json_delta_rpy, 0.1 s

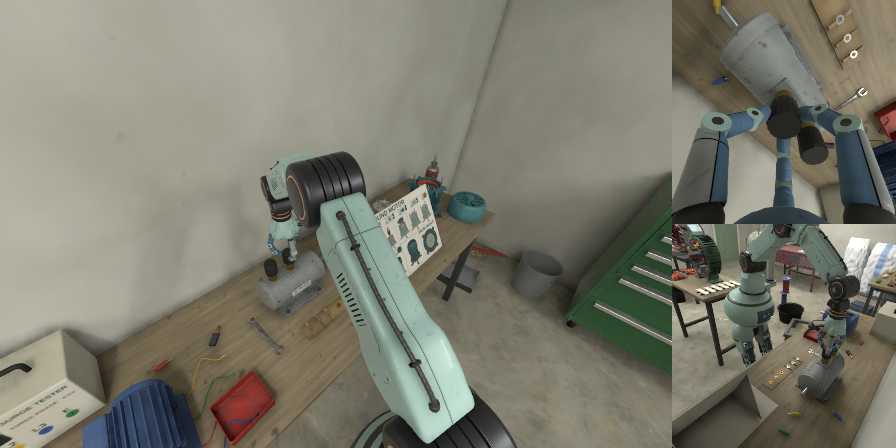R 599 -163 206, -1 0 -100, -38 92 0, 33, tips 0 -25 146, 20 14 146, -21 11 146. Base. Camera 31 151 826, 57 -54 -62, -69 -73 0

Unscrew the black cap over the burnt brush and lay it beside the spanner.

{"arm": {"rotation": {"roll": 0.0, "pitch": 0.0, "yaw": 9.2}, "grip": 0.13}}
